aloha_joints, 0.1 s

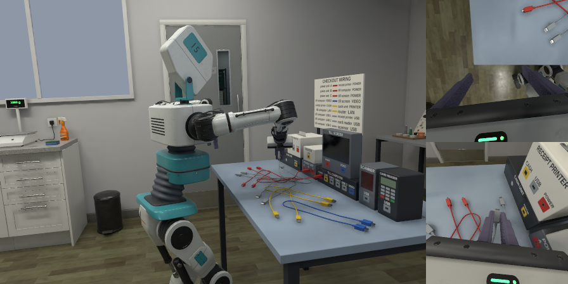R joints 101 29 -115 88 -88 26 11, 628 -18 92, 47 54 -70, 77 -64 2, 16. L joints 120 73 -108 122 -80 90 36, 388 315 147, 10 -2 -99, -21 -98 0, 128. Torso joints 322. Base. Camera -503 -1241 444, 49 86 -15, 86 -50 -5
[2.097, 1.269, -1.889, 2.130, -1.404, 1.563, 0.635, 1.00, 1.755, 0.510, -2.010, 1.529, -1.543, 0.449, 0.186, 0.12, 0.322, 0.000, 0.000, 0.000]

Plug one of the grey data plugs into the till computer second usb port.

[2.097, 1.267, -1.888, 2.131, -1.404, 1.564, 0.637, 1.00, 1.855, 0.638, -2.107, 1.748, -1.905, 0.468, 0.676, 0.00, 0.322, 0.000, 0.000, 0.000]
